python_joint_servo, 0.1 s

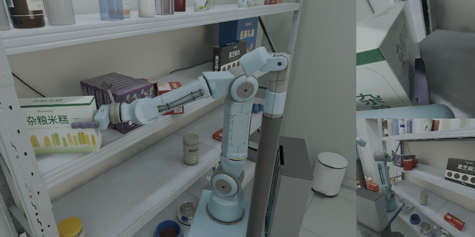R joints 8 -7 37 115 -162 22 -23, 509 239 528, 94 35 -2, 35 -94 0, 72. Torso joints 589. Base. Camera -17 860 869, 28 -86 -43, -95 -31 -2
arm.servo_j([0.145, -0.120, 0.639, 2.002, -2.833, 0.385, -0.406])
arm.gripper.move(0.072)
torso.move(0.589)
base.move(0.000, 0.000, 0.000)

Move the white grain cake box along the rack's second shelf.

arm.servo_j([-0.085, -0.079, 0.450, 2.013, -2.832, 0.472, -0.477])
